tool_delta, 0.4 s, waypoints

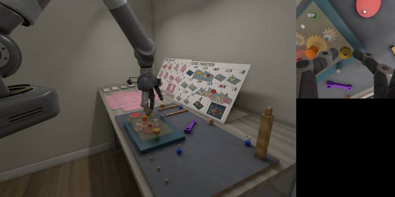R -14 285 693, 0 100 0, 33 0 95, 32, tips 0 -29 175, 30 123 158, 0 26 178, -30 124 157. Base. Camera 374, -2 32 95, 100 8 0

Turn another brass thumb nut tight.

R501500500500500399501t500501500i500502498m500500500r500501500 B500500500
